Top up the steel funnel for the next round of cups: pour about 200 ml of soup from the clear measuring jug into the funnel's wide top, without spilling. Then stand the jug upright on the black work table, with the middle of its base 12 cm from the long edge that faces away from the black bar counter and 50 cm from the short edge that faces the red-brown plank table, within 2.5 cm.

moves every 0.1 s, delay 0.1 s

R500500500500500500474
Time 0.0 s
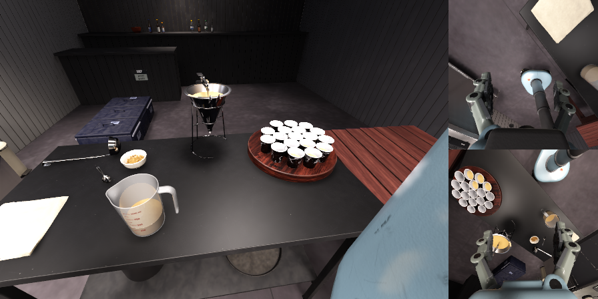C536 R512489346500600501439500421104e587424319 L355553261500600500562500579104e414522215

R500500500500500501500
R501501500499501502500
R500506502498501505500
R498512505496502508500 L501499500
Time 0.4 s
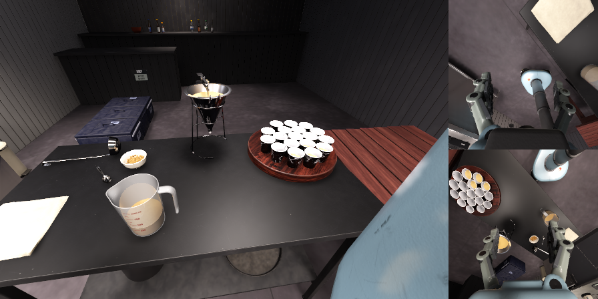C536 R512490347497600500438498422080e588426320 L355553261500600500562500579104e414522215

R495523509494504509500
R491536512493506508500
R489546512493507505500
R491551509494507502500
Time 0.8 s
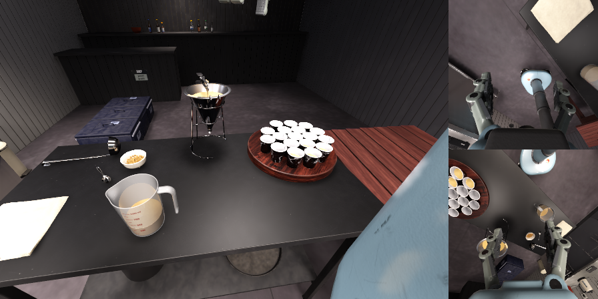C536 R510499350485599492435485426078e594450331 L355553261500600500562500579104e414522215

R494552505495507500500
R495553502495506500500
R497554500495506499500
R499553497495506499500e500522499
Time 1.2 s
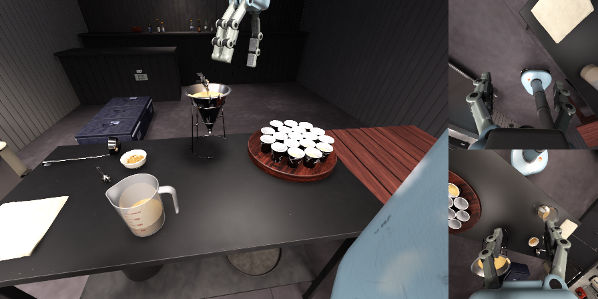C536 R507526353482597484427476436078e592475338 L355553261500600500562500579104e414522215

R501553495496506500500e501512499
R501552493497507500500e501530495 L500499499
R494550493498508502500
R483548493499510504500
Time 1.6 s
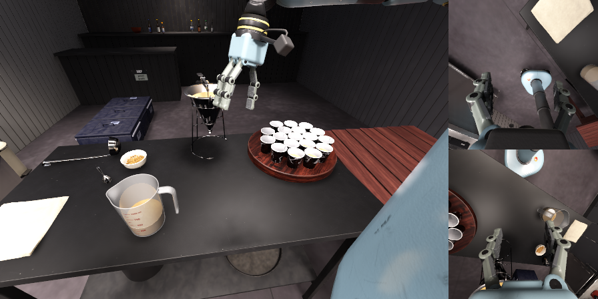C536 R506550351481596479421472445078e593487337 L355553261500600500562500579104e414522215

R471542493499511505500
R461536493498511506500
R456531492498511504500
R454528491499511501500
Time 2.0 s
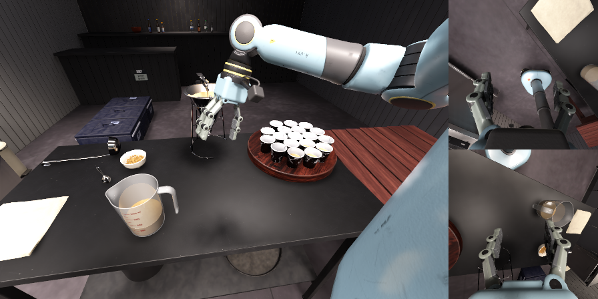C536 R495566348471594480417465458078e583524326 L355553261500600500562500579104e414522215

R452525489498510499500
R451522487498510498500
R452519486498509495500
R454517486498509493500
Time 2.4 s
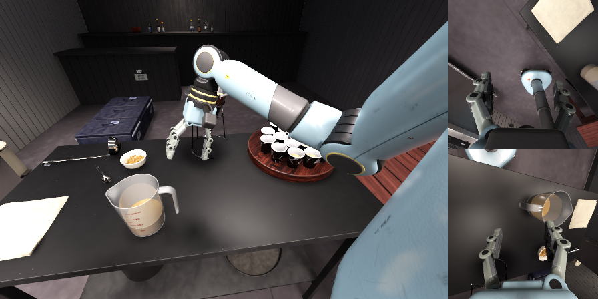C536 R473580343469593481410465474078e557548312 L355553261500600500562500579104e414522215

R462516487499508492500
R475515490500506491500
R486510494501504492500
R493506496501503495500
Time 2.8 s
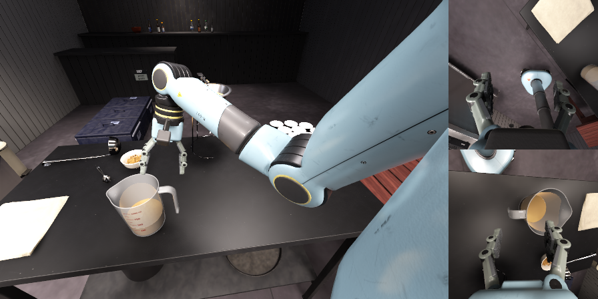C536 R458587338479596481404476485078e532554302 L355553261500600500562500579104e414522215

R497503498501502497500
hold
R500499500500500500500
hold
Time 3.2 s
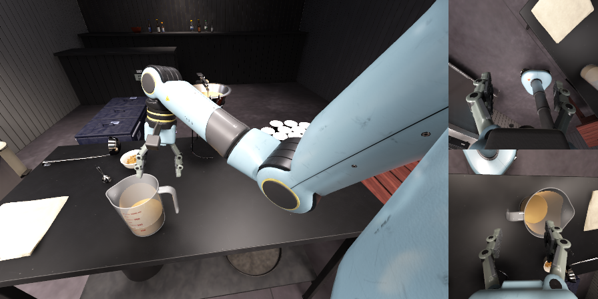C536 R457588337483597482403481487078e527554299 L355553261500600500562500579104e414522215

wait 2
R501503499
R502506498499500499500
R504510496497500496500
R504513494495499493500
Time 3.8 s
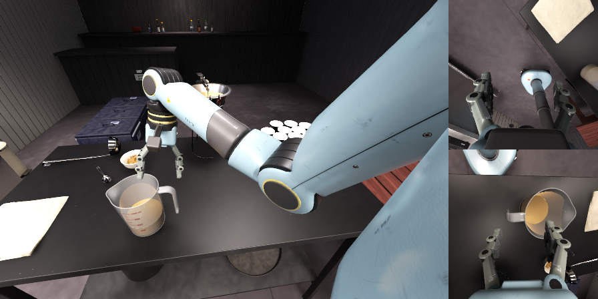C536 R457590337483597482403481487078e527554299 L355553261500600500562500579104e414522215

R504516493493499490500
R504517493492500489500
R504517492492500490500
R504517492494499492500
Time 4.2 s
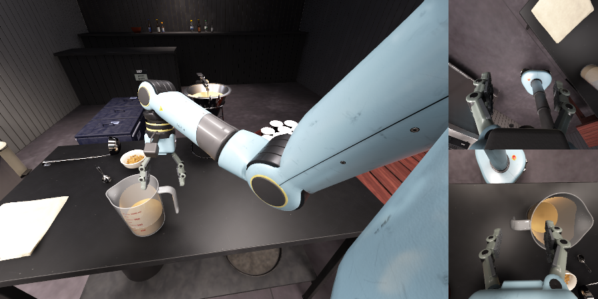C536 R459597334497596472401493488078e522552299 L355553261500600500562500579104e414522215

R502515494497499495500
R500511495499500498492
R501506497
R501503498
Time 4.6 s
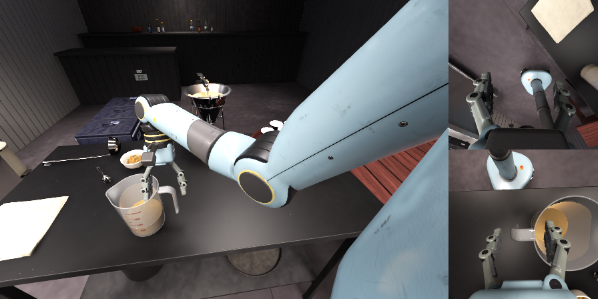C536 R460603331505594466401500487077e518551299 L355553261500600500562500579104e414522215

R501501500
hold
R500500500500500501460
R500500500500500501460
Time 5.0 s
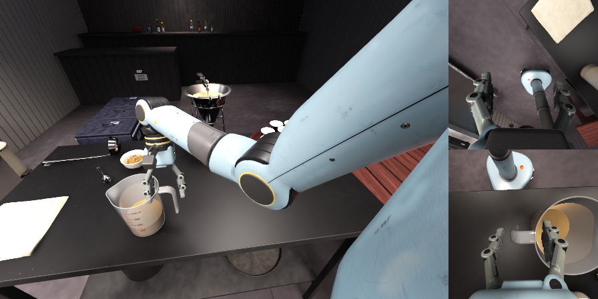C536 R460604331505594466401500487070e518551299 L355553261500600500562500579104e414522215

R501500500500500500460
R501500500500500499460
R501500500500500500490
R501500499500500500490
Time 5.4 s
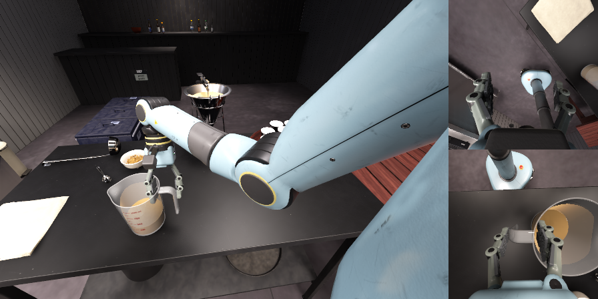C536 R460604331505594466401500487053e518551299 L355553261500600500562500579104e414522215

R501500499500500500490
hold
hold
hold
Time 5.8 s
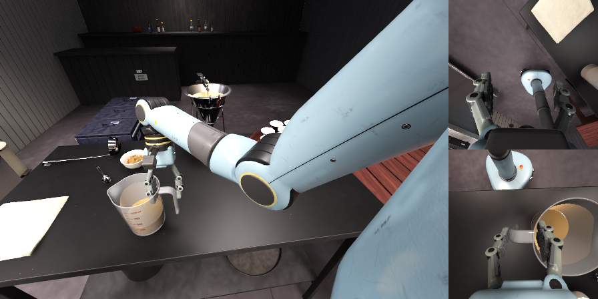C536 R460604331504594466401500487052e518551299 L355553261500600500562500579104e414522215

hold
R500495500500501500500
R499490501
R493483505500504502500
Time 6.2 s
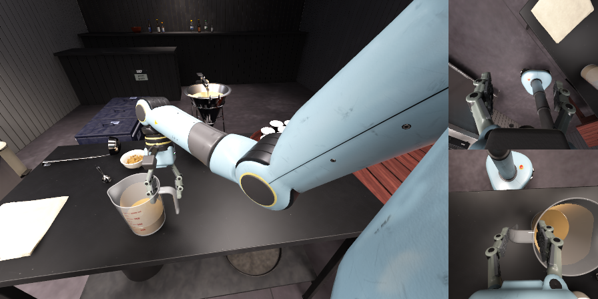C536 R460604331505594466401501488052e518551298 L355553261500600500562500579104e414522215

R489481508500509503500
R487482512500514503500
R486487513500517503500
R488490513500518502500
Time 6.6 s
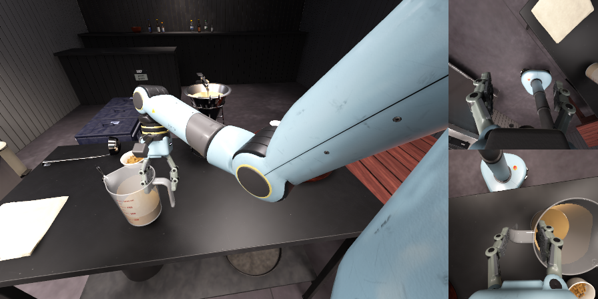C536 R456598334499594466400499501052e517549302 L355553261500600500561500579104e414522215

R491491512500518501500
R494490510500519500500
R497489508500519500500
R499488508499518500500
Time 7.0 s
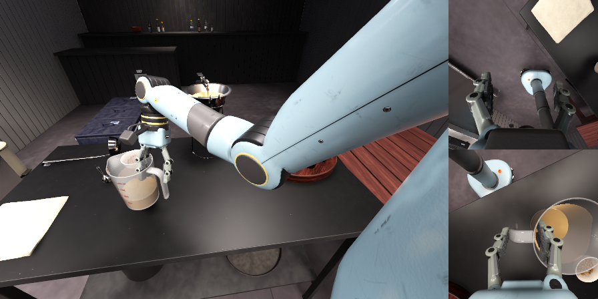C536 R452594340490594468404500529052e517547305 L355553261500600500561500579104e414522214

R501487507499518500500
R502486506499519499500
R504485505498519498500
R505483505498518498500
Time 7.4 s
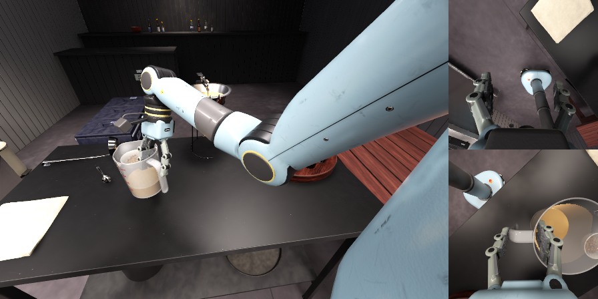C536 R452589343483594470416503555052e520548307 L355553261500600500562500579104e414522214

R505482505498518499500
R506481504497518498500
R507480504497518498500
R507479503497518499500
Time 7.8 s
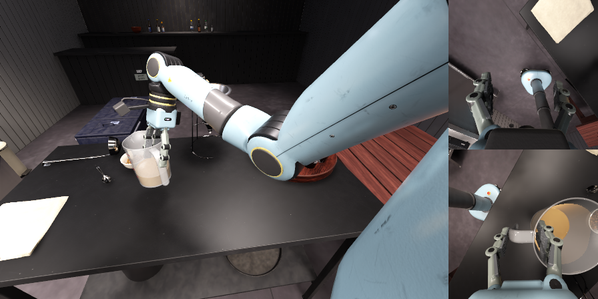C536 R454583345479594472433508574052e524547310 L355553261500600500562500579104e414522214

R507478503496518499500
R506477503496518498500
R505476504496518498500
R505476504495518499500
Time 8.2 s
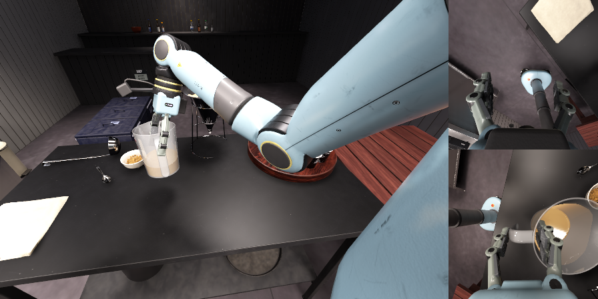C536 R457573346475593472460516590052e529546313 L355553261500600500562500579104e414522214

R504476504495518500500
R502476505495517500500
R500475505494517500500
R497475506494517500500
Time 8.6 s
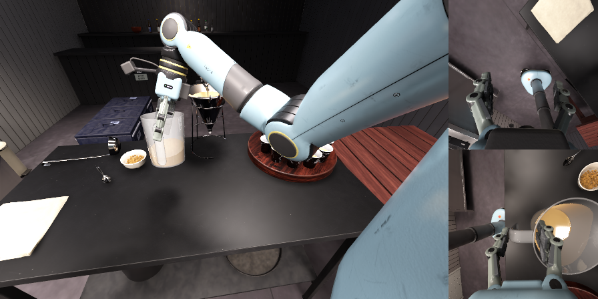C536 R458564348469591472483524596052e533543318 L355553261500600500562500579104e414522214

R495476507494518500500
R492477509494518501500
R489478510494517502500
R487479512494517502500
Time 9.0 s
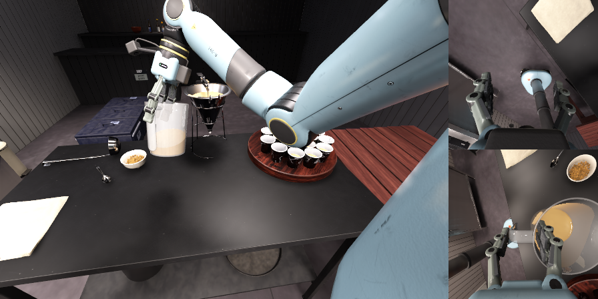C536 R456553352461587471512536593052e533539323 L355553261500600500562500579104e414522215

R486481513494517502500
R486482515495518503500
R487483515495518503500
R491484514495518503500
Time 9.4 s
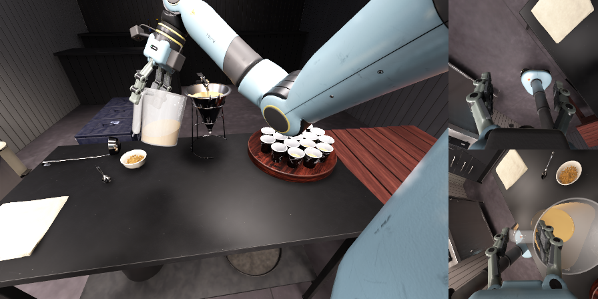C536 R450545358450583474534546582052e531536326 L355553261500600500562500579104e414522214

R494484514496518504500
R498483515496517504500
R502483514496516504500
R504483514497515503500
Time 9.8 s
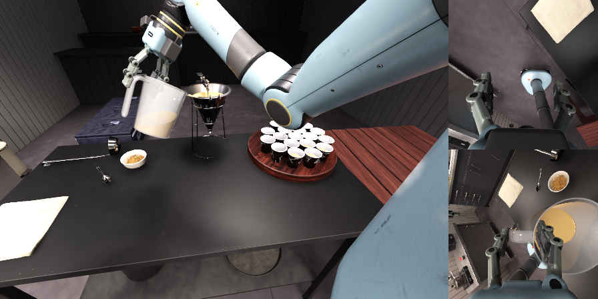C536 R446539364440578482551554567052e533534329 L355553261500600500562500579104e414522214

R505484512498512502500
R505487510500507501500
R504491507500503501500
R503494504
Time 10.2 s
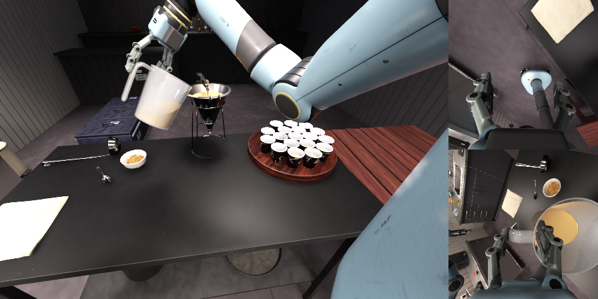C536 R448533370435575491560559555052e537531331 L355553261500600500562500579104e414522214

hold
hold
hold
hold
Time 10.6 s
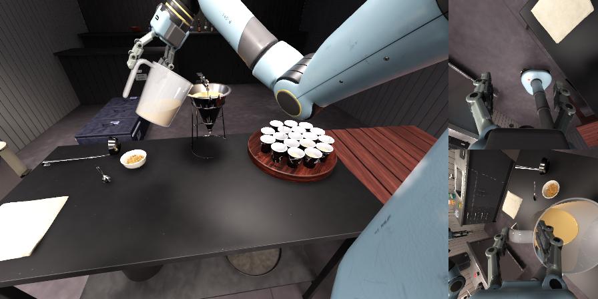C536 R449532371434575491560559554052e538531332 L355553261500600500562500579104e414522214

hold
R501498498
hold
hold
